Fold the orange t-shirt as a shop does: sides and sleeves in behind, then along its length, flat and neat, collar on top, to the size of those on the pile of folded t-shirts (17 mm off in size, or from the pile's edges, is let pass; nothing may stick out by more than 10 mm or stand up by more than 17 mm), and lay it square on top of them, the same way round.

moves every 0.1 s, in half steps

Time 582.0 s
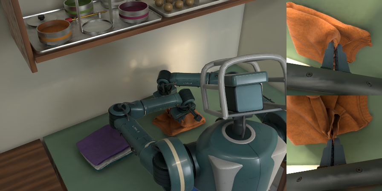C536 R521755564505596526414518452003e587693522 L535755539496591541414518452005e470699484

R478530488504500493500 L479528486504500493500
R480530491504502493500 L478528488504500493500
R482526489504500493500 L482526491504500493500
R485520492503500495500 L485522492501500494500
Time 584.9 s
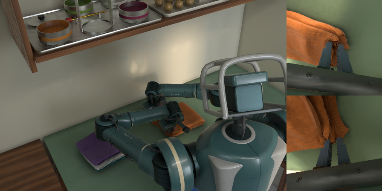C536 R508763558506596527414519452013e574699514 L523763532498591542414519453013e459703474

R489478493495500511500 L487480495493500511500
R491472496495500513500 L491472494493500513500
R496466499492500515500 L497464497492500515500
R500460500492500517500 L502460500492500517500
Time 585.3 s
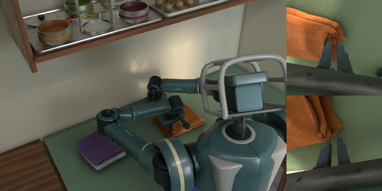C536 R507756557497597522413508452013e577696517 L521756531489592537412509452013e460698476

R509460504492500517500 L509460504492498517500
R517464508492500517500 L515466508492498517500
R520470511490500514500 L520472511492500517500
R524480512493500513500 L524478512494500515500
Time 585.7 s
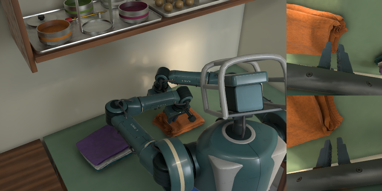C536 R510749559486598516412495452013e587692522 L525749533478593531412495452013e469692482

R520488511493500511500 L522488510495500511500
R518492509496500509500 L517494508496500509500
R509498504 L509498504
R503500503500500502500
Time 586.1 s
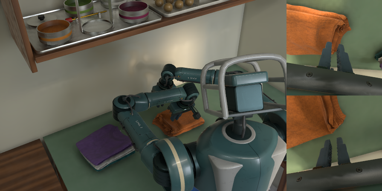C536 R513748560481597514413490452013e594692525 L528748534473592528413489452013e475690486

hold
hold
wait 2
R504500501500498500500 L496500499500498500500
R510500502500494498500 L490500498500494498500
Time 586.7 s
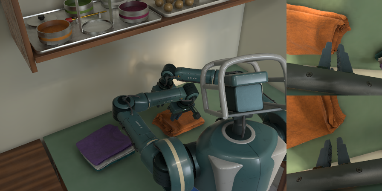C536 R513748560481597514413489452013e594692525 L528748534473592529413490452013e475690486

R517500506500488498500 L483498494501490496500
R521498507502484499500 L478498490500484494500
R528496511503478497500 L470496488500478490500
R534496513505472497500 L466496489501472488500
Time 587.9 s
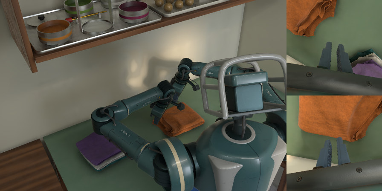C536 R534746566481598510459501409013e613692530 L506746528483597518458509410013e456694472

R531496501505464495500 L466498496501464486500
R529498501505464495500 L467498498501464486500
R527500498505462495500 L469498501501464486500
R526500496505462495500 L469498501501464486500
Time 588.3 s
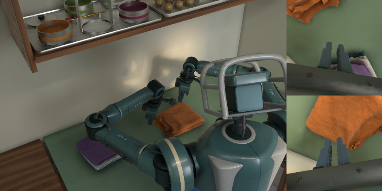C536 R540745567481598509486506401013e618692530 L499745527488598516484514402013e451695467

R524500494505464495500 L472498503501464486500
R522500493505464495500 L474500504503466486500
R520500493505464495500 L476502504503464486500
R516500492505464495500 L478500507501464486500
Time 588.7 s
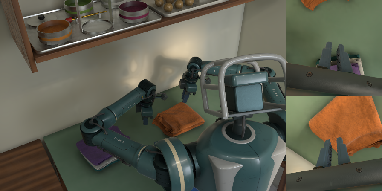C536 R545745565482598508513510401013e623692530 L493745527494599516512516402013e448697462

R515500489505464495500 L482500508501464486500
R513502489505464495500 L484502508501466486500
R510502486505464495500 L485502511501466486500
R508502485503466495500 L486502513501466486500
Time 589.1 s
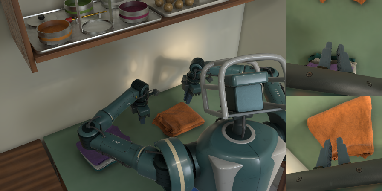C536 R547745563483598507539513409013e626692530 L490745529500599516539515409013e446698460

R504502491503478497500 L492502506502478492500
R501502496500492498500
hold
R500500500 L500500502
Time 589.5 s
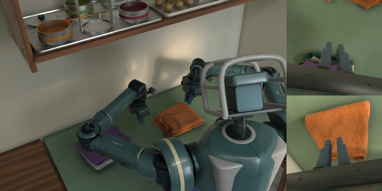C536 R548746562484599507548514413013e626692530 L489746530502599517548514413013e446699459

R500500500500498498505 L500500502500498498505
R501500494505486495500 L498500508501486496500
R501502486510472494507 L495502511500472494509
R502504482510466492500 L496504516500464494500
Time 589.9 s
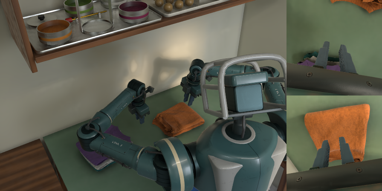C536 R548746560486599509557515419023e627692530 L488746531503598518557513419023e446699459

R499504481511464490505 L498504516501464494505
R495504480511464490500 L500504518501464494500
R493504478511464490505 L501506519502464492505e506494510
R491506477511464490500e492488500 L503506519500462492500e507496512
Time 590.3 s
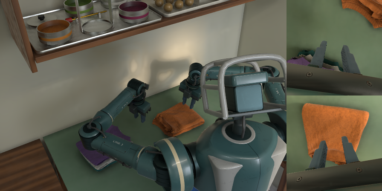C536 R548747556490599514577517439033e626691530 L488747535503598519577510437033e447699461

R489506477509466490506 L505504520500464494505
R487506476511466490500 L509506521501464494500
R485508476511464490505 L511508521501464494505
R482506475511464490500 L513506522501464494500
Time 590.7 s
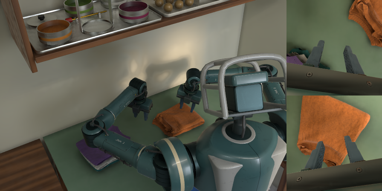C536 R545748551492598519591515462044e624689530 L489748540502598520592507461043e450700464

R480506472511464490505 L517506523500462492506
R480508472509464490500 L519508523500462492500
R476508473509464490505 L520508526501464494505
R474508473511464490500 L522506526501464494500
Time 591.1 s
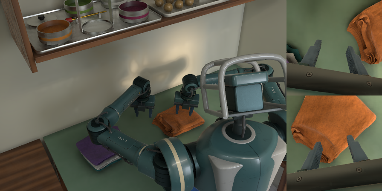C536 R541750545493597524599509489054e619688530 L493750545501598521599502487054e454701469

R472508472511466490505 L523506524501464494505
R470508472511466490500 L527506525501464494500
R467508473511464490505 L529508526502464492505
R467508473510464492500 L531508526500464492500
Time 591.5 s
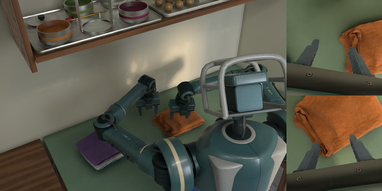C536 R535751539493595530599502515064e612687529 L498751550499598522599497514064e459702475

R466506473510466492505 L533508525500464494504
R466506473508468492500 L534506523501466494500
R466506477508470492500 L530506522501470494503
R472506481508476494500 L526504519501476496500
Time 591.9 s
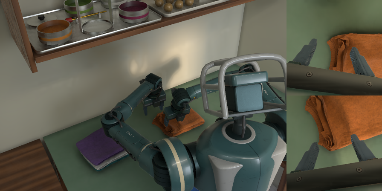C536 R528753533490593535592495539069e605687528 L505753555498597522592493538071e466703480

R477504484505482495503 L523504514501480496500
R484502490503488497500 L516502510500486498500
R489502493502492499500 L509502506500492498500
L505500503
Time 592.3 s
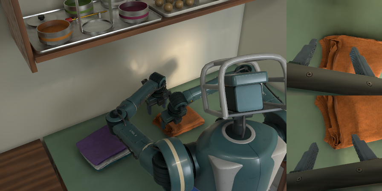C536 R524753531489592537588491548072e601687527 L508753558498597522587491548071e469704483

hold
R500500500
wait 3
L500500502
hold
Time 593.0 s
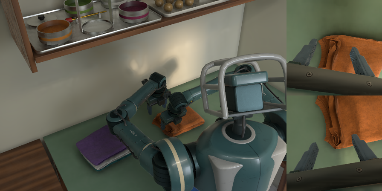C536 R524754530489592537587491548072e601687527 L508753558498597522587491548071e470704483

L502498500
hold
hold
hold
R500502500 L500504500
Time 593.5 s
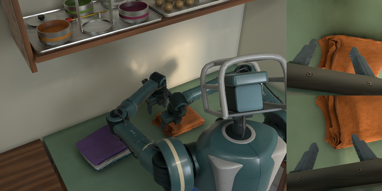C536 R524754531489592537587491548072e601687527 L509753558498597522587491548071e470704483

R500508500 L498510500
R500516500 L499518498
R500522500500500500497 L497524495
R502526500 L497528495
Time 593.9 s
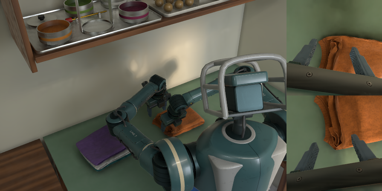C536 R524757531489592537587491548069e601688527 L508757558498597523587491548071e469705482

R502528500 L497530495
R500530500 L497532495
R500530500500498498500 L497532497
R500528500 L497528497
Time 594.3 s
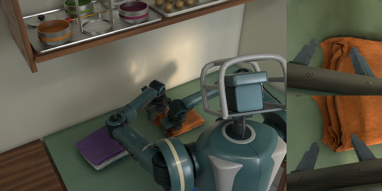C536 R524763531489592537587491548069e600691527 L508764557498597522587491548071e468708482

R500524500 L497524495
R500518500 L499518496
R502510500 L499512498
L500506500
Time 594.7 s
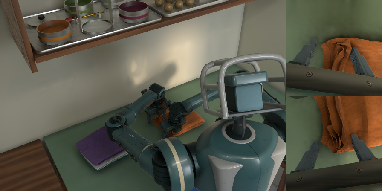C536 R524767531489592537587491549069e600693527 L507767556498597522587491548071e468710481

R500502500
hold
hold
L500502500
R500504500 L500506502
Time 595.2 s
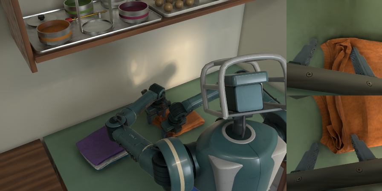C536 R524767531489592537587491549069e600694527 L507767556498597522587491548071e468710481

R500508502 L500510502
R499512504 L500512502
R499508504 L500510502
L500508502
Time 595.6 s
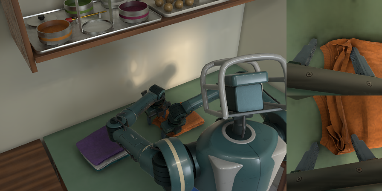C536 R524768531490592537587490548069e599695527 L507769556498597523587491548071e469711481

hold
L500506502
R500504502
hold
R499504504
hold
R500504502
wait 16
R500504502498500500494 L501506502500500500494
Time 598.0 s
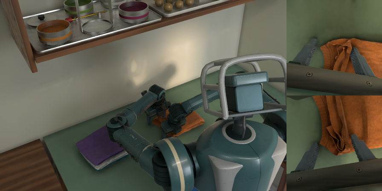C536 R524769531490592537587490548069e599695527 L507769556498597522587491548071e469711481

R503504505 L503506505
R505504505500500500489 L505504505500500498490
R505504503 L505504503
R505504503500500498492 L503506503500498498493
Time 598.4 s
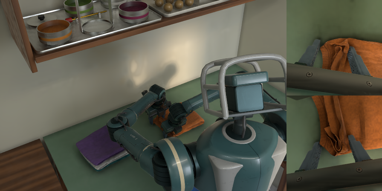C536 R525769532490592537587490548058e600695527 L508769557499597523587490548059e469712481

R507504506 L505504503
R505504503500498498494 L505506503500500498494
R505506503 L505506503502500499500
R505506503501500496494 L505506503502500499494
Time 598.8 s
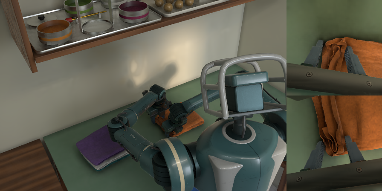C536 R526769533491592538587488549045e600694527 L510769558500597524587488548046e470712481

R507504504 L505506503501500496500
R505504503501500496494 L505506503501500496493
R507506506503500497500 L505506503501500496500
R505506503503500497500 L503506503500500498500
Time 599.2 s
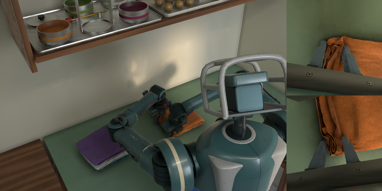C536 R527769533494592540586485548033e600694527 L511769559503597526587485548034e469713481

R503506503500500498500
hold
hold
R503506503500500498496 L503506503500500500496
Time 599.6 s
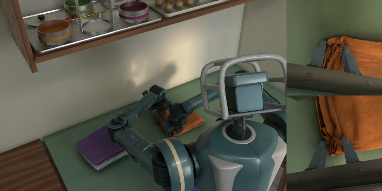C536 R527769533495591540586484548033e599694527 L511769559504597526586484548034e469713481

R507504504501500496500 L505506503501500496500
R512504503501500494496 L510504502501500494496
R511506505502502490500 L510504502504500493500
R511506505505502489496 L509506504504500491496
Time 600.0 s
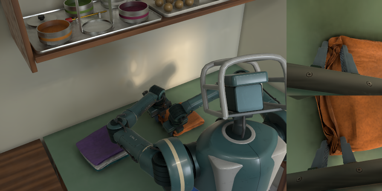C536 R529768534498591542585480548026e598693527 L512769559507596527586480548027e469713481

R509504504505500489500 L509504504505502489500
R509504504505500487496 L507504504505502487496
R511506507505500489500 L509504504505500489500
R511504505504502493496 L509504504504500493496
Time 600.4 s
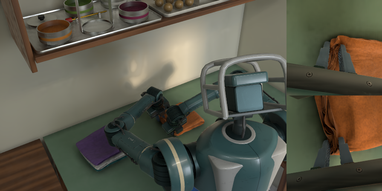C536 R529768534504589546583472547019e595692526 L513769560514594531584472546019e467715479

R513504507 L509504504
R509504504500500498496 L507502504500500498496
hold
R504506501499500498497 L504504501500500500497
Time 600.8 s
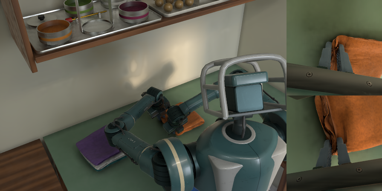C536 R531768535506588547583470547013e596692526 L514769560516594532584470546013e467715479

R503506503
R503506503498500500497 L503506503500500500497
hold
hold
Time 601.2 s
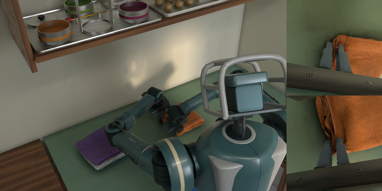C536 R531768535506589546583470547010e596692526 L515769560515593532584470546009e467715479

L500504500
R504508501500502498497 L500506500500500500497
R504508501500502498506 L501506502
R502508500499500498506
